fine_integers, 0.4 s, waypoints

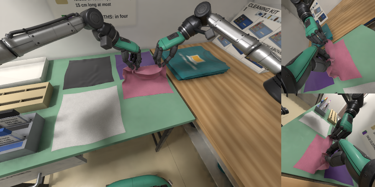R 580 -196 918, -1 8 -100, 1 100 8, 0, tips 15 43 122, 20 57 125, 4 58 125, -13 51 122, -27 53 109. L 575 -59 917, 2 -7 -100, -20 98 -8, 0, tips 16 -48 121, 21 -61 126, 4 -55 124, -12 -52 122, -27 -54 109. Base. Head -10 38. Camera 173 -15 1219, 63 -14 -76, -17 -98 4
57963,-19587,91801,-220,-31314,-1270,0,1509,4278,12212,1952,5712,12547,354,5806,12526,-1267,5116,12196,-2747,5305,10946,57505,-5937,91668,-3210,31122,-1171,0,1585,-4819,12097,2112,-6089,12614,412,-5478,12399,-1249,-5197,12156,-2708,-5402,10880,0,0,0,-1741,6647

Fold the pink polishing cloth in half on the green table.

63160,-19356,91622,-1428,-31503,-1241,0,1886,6599,11080,1956,4075,11897,472,4993,12180,-1268,5108,12196,-2740,5301,10946,62772,-5677,91684,-3288,30903,-1141,0,1880,-6757,11083,1976,-4064,11813,416,-4963,12182,-1249,-5207,12154,-2710,-5395,10881,22,1,0,-1759,6648
